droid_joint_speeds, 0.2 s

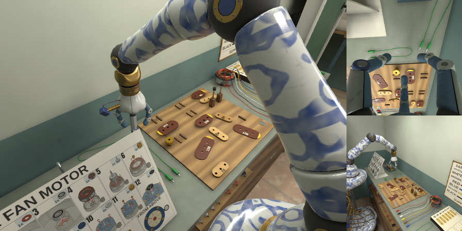R joints 22 43 17 84 -13 54 43, 588 -92 157, 1 2 -100, 72 -70 -1, 65, tips 0 -41 147, 35 20 147, -35 21 147. Torso joints 584. Base. Camera 201 230 632, 43 -62 -65, -82 -58 0

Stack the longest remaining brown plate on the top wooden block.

[0.30, -0.38, -0.24, 0.64, 0.21, -0.33, 0.38, 0.54, 0.000, 0.000, 0.000, 0.000, 0.000, 0.000, 0.000, 0.000, 0.000, 0.000, 0.000, 0.000, 0.00]
